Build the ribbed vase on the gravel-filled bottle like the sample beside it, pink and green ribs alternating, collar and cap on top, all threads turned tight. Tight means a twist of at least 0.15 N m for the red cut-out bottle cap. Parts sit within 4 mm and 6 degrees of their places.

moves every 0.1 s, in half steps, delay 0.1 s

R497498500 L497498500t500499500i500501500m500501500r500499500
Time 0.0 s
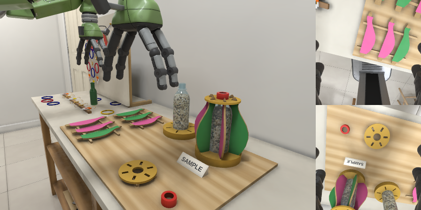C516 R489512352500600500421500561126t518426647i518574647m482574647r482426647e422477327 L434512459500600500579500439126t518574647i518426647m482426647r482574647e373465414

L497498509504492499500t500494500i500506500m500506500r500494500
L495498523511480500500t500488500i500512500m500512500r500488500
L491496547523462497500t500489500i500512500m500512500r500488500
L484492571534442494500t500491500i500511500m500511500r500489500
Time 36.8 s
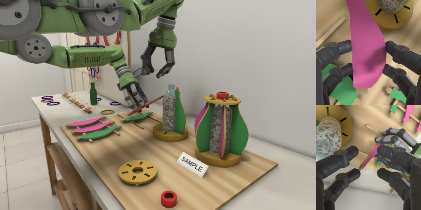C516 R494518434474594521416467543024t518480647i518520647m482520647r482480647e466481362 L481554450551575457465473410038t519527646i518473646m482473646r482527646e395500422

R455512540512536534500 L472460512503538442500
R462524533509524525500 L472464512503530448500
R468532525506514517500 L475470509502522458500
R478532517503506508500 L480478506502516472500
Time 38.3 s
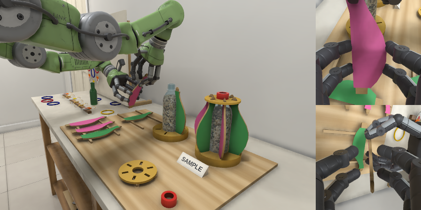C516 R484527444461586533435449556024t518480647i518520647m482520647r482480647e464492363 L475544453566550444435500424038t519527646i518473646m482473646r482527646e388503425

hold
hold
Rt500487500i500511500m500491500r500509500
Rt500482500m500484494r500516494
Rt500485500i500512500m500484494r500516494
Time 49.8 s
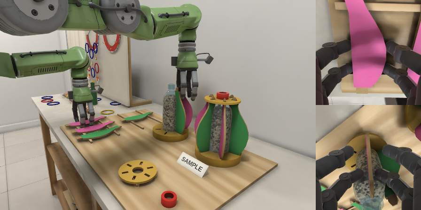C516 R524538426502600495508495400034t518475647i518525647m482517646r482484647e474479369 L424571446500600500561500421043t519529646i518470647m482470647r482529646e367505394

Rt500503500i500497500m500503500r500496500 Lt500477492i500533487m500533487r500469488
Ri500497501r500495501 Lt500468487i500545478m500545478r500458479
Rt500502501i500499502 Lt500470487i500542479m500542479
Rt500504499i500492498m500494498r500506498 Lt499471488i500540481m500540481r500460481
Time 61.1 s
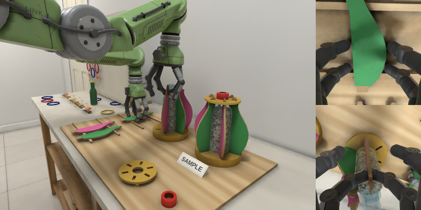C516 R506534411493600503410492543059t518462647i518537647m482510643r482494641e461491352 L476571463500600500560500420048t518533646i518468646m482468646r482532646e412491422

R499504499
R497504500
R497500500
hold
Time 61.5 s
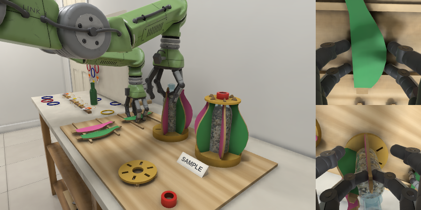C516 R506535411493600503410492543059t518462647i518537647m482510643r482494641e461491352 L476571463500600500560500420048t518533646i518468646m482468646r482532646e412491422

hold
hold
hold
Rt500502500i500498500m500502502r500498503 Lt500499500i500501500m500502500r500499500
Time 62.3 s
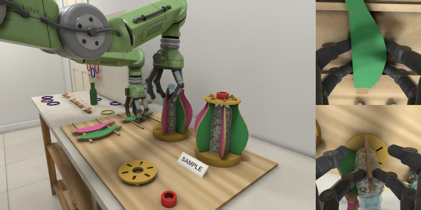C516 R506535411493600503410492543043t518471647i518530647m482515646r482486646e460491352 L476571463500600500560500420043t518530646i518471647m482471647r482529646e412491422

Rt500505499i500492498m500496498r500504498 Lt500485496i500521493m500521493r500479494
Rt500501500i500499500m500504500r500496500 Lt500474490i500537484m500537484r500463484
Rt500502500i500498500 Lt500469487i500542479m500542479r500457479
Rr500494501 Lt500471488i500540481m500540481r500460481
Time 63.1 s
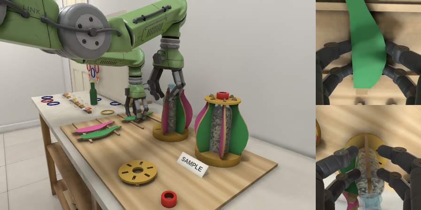C516 R506535411493600503410492543023t518480647i518520646m482519646r482480646e460491352 L476571463500600500560500420038t519527646i518473646m482473646r482527646e412490422

R496472496 L497466506499500499500t500475491
R494458494499502499500 L496456507497502497500
R490448502499504499500 L499454504494512494500
R485446513497506497500 L500460500490522487500
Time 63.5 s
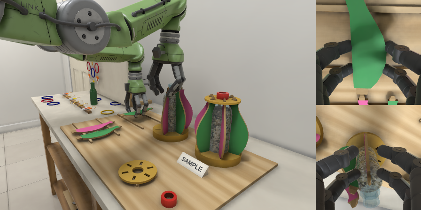C516 R505529410494600503410493544023t518480647i518520646m482519646r482480646e460486352 L476564464502600499559498419038t519527646i518473646m482473646r482527646e411488422

R479452530497510497500 L503474491486534478500
R474462547499516499500 L503492483481544471500t499476491i500536485m500536485r500465485
R467474560506518506500 L502500477482550463500
R464484566513518515500e513500532 L502498477484552459500
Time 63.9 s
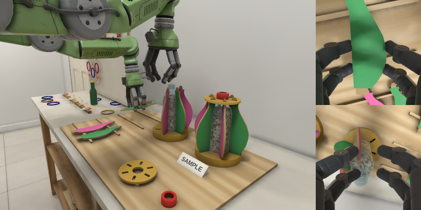C516 R500519418495600503414494552023t518480647i518520646m482519646r482480646e461482358 L477560462517598486533481408038t519527646i518473646m482473646r482527646e405491423

R466492564522516527500e520514525 L501492476487552454500e482518505
R466494561527514535500e516512512 L501486476488552449500e466524506
R470496554529512536500 L497480477492550448500
R471498547527510535500 L493474482495548445500
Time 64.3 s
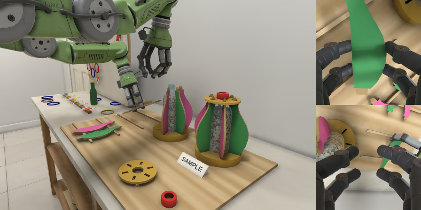C516 R493518433476595519424470558023t518480647i518520646m482520646r482480646e464484362 L479558456540586467488469406038t518527646i518473646m482473646r482527646e397497424

R477500539523508528500 L491466486498544442500
R481508529516506518500 L487466487501542442500
R482518519509502511500 L484462493503536445500
R483526514 L483464495504530450500
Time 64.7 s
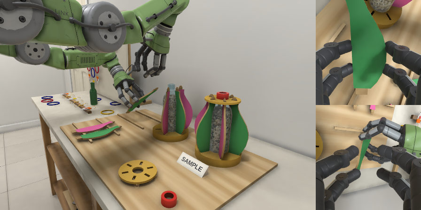C516 R488519441462587532434450556023t518480647i518520646m482520646r482480646e466490363 L477550453558565451448483416038t518527646i518473646m482473646r482527646e391501425

R485530510 L486472497502520460500
R485530510 L490480499501512473500
R486526509 L494488497500506486500
R492518506
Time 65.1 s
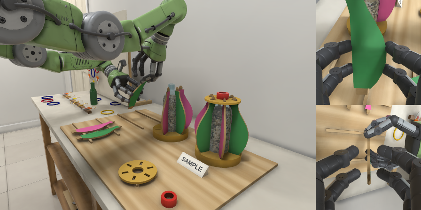C516 R484525444460586533435449556023t518480647i518520646m482520646r482480646e465493363 L475544453566550444436500423038t518527646i518473646m482473646r482527646e388502426

R496508501 L499498499500502500500
hold
Re504524504
Re504524504
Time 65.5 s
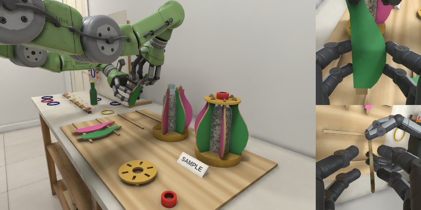C516 R484527444460586533435449556023t518480647i518520646m482520646r482480646e465495363 L475544453566550443435500424038t518527646i518473646m482473646r482527646e389502426

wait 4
Lt500475491i501536484m501537484r501464484
R500498497
hold
hold
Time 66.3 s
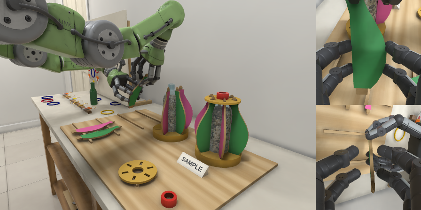C516 R484527444460586533435449556023t518480647i518520646m482520646r482480646e465496364 L475544453566550443435500424038t519527646i518473646m482473646r482527646e389502426

Rt500494500i500506500m500495500r500505500
Rt500482500i500512501m500484494r500516494
Ri500512501m500484494r500516494
Ri500512500m500484493r500516493
R500500497i500509500m500485493r500514493 Li501536485m501536485r501465485
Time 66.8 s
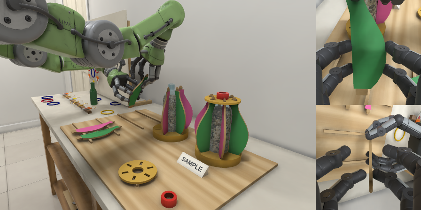C516 R484527444460586533435449556050t518464647i518530647m482510644r482493642e465496364 L475544453566550443435500424038t519527646i518473646m482473646r482527646e389502426

Ri500506499m500485492r500515492
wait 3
Rr500513492 Lt500487496i501519494m501519494r501481494
Lt500499500i500501500m500501500r500499500
Lt500501500i500499500m500499500r500501500
Lt500501500i500499500m500499500r500501500
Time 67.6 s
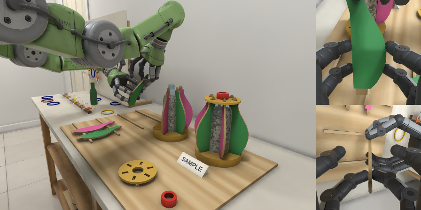C516 R484527444460586533435449556059t518462647i518538646m482510643r482494641e465496364 L475544453566550443435500424043t519530646i518471647m482470646r482529646e389502426

Lt500502500i500499500m500499500r500501500
Li500499500m500499500r500501500
Lr500501500
Lr500501500
Li500498500m500499500r500501500
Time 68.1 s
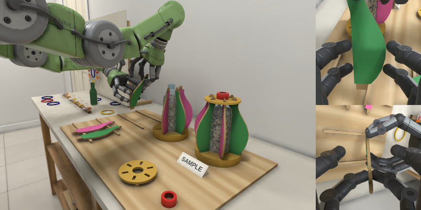C516 R484527444460586533435449556059t518462647i518538646m482510643r482494641e465496364 L475544453566550443435500424045t519531646i518470647m482470646r482530646e389502426

Lm500498500r500502500
L497498497t500501500
R500500497 L494496500
R503500494 L487490507
R504502493501500499500 L482484513
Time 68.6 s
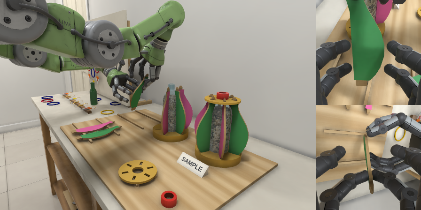C516 R484528444460586533435449556059t518462647i518538646m482510643r482494641e465496363 L474543454566550443435500424047t519532646i518468647m482468646r482532646e388502426

R507502496500496494500 L476486510500496506500
R508502500498488487500 L475492500499492516500
R507498507497476480500 L476506482496488527500
R507496515494466472500 L478518462496482538500
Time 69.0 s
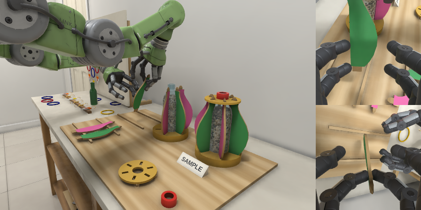C516 R486528444465589529426455550059t518462647i518538646m482510643r482494641e465494365 L469542454563556446440492421047t519532646i518468647m482468646r482532646e386501424

R507492521490458465500 L479530447496472547500
R509490525488450461500 L479534438498466554500
R509490525487446462500 L476534435498462557500
R510490524485442466500 L474530435499458555500e481502442
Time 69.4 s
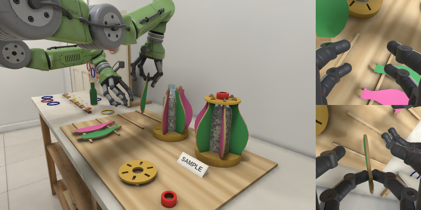C516 R489527449483598512404480522059t518462647i518538646m482510643r482494641e464484376 L464550442549577458467472410047t519532646i518468647m482468646r482532646e381502411

R517492520487438473500 L471524438502454552500e479504447
R524494512491434480500e502460535 L469518440506452551500e490504473
R531498502494430486500 L467514443509450548500
R538498495498426493500 L464508443512448545500
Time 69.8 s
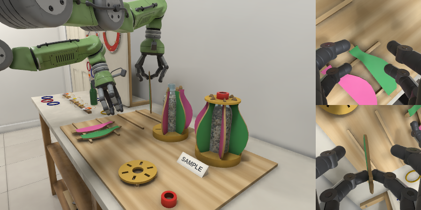C516 R494527452496600499403495475059t518462647i518538646m482510643r482494641e464475383 L457555430529593476511472405047t519532646i518468647m482468646r482532646e377503400

R542496491500422497500 L464500445515448542500
R541498487501422499500 L462498450518450539500
R537498485501422499500 L467500457517454531500
R535498484501422499500e517496497 L474502466514464522500
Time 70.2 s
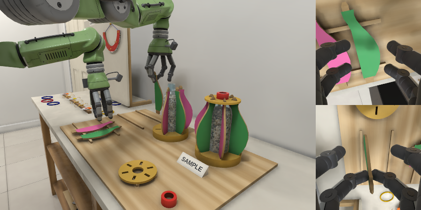C516 R503526450498600497432496427059t518462647i518538646m482510643r482494641e468470384 L449555421508600495550491414047t519532646i518468647m482468646r482532646e373499394

R531498483500422500500e514502497 L483506478510476515500
R528500483500422500500e514506497 L490510487504486510500
R527498484501420499500e511496494 L496508493501494504500e507502501
R524500487501420499500e510500496 Le503508500
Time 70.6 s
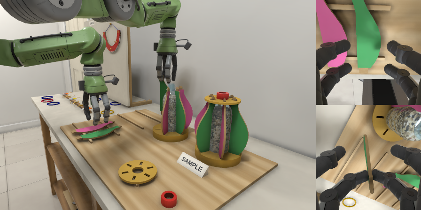C516 R509526447500600497483497401059t518462647i518538646m482510643r482494641e470470382 L446557418500600500561500421047t519532646i518468647m482468646r482532646e373498393

R521498490501422499500e511500500
R520498491499422499500e508500497
R518496490499422499500e508500497
R515500487500422500500
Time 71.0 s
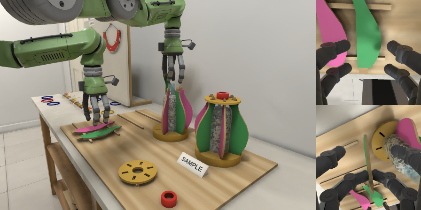C516 R514526445502600497540496408059t518462647i518538646m482510643r482494641e472470382 L446557418500600500561500421047t519532646i518468647m482468646r482532646e373499393

R514500483500422500500
R511500474501426499500e500510480
R507502470500436500500e497518477
R504504470500448500500e497516480
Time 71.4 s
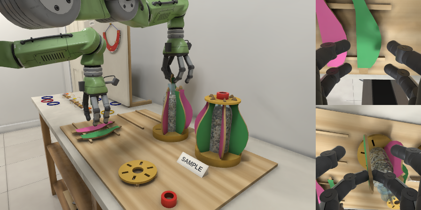C516 R517527441503600499581497441059t518462647i518538646m482510643r482494641e472472377 L446557418500600500561500420047t519532646i518468647m482468646r482532646e373499393

R501506476500466500500
R497510483500482500500
R497508489499492499500
R497506494
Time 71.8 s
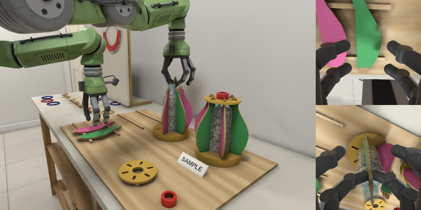C516 R517529437504600499590496456059t518462647i518538646m482510643r482494641e471474374 L446557418500600500561500421047t519532646i518468647m482468646r482532646e373499393

hold
hold
R499498499
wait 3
R497496500500498497500
